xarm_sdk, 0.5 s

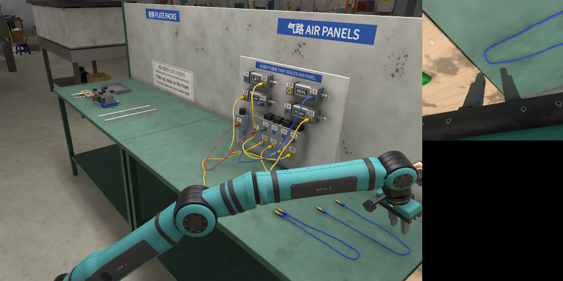R 1081 -296 961, 37 4 -93, -11 99 0, 28. Base. Camera 318 -902 1597, 25 88 -41, 96 -28 0
arm.set_servo_cartesian([1081.0, -295.9, 960.9, 179.9, 21.9, -173.6])
arm.set_gripper_position(214)
base.move(0.0, 0.0, 0.0)

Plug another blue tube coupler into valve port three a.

arm.set_servo_cartesian([1047.6, -257.7, 961.9, 179.8, 26.7, -157.5])
base.move(0.2, 0.0, 0.0)
